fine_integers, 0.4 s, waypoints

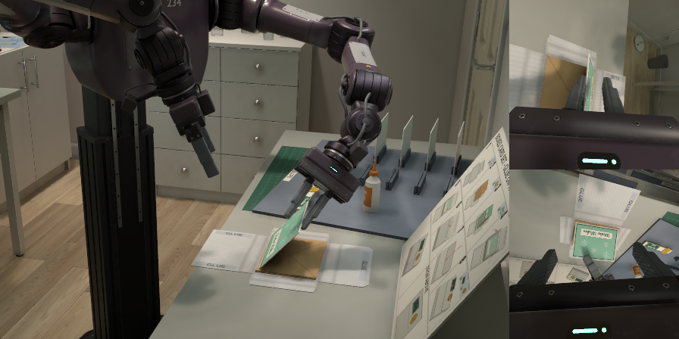R 456 -90 204, 20 34 -92, -86 51 0, 110. L 565 29 95, 2 -73 -68, -62 -55 56, 24. Base. Camera 1375 -699 600, -74 57 -36, 61 79 2
45645,-8964,20401,-13685,24178,2794,11000,56466,2916,9523,22265,-7578,3553,2372,0,0,0

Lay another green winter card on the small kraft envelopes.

45655,-8955,20400,-13689,24183,2781,11000,60106,5905,3140,22258,-7574,3576,2372,-1,0,0
